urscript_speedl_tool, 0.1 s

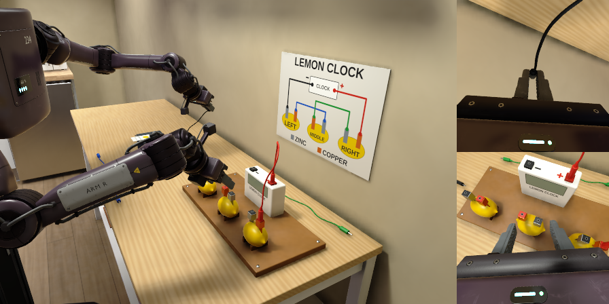R -20 424 779, 44 72 54, 81 -7 -58, 56. L -77 370 1323, 42 64 64, -83 -2 56, 12. Base. Camera 574, 0 40 92, 100 0 0

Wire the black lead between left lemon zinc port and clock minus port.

speedl(in_tool([0.065, -0.047, 0.059, 0.09, 0.03, 0.01]), a=5) # right
rq_move(124) # right
speedl(in_tool([-0.119, -0.208, -0.183, 0.64, -0.15, 0.57]), a=5) # left
rq_move(255) # left
set_base([0.000, 0.000, 0.00])
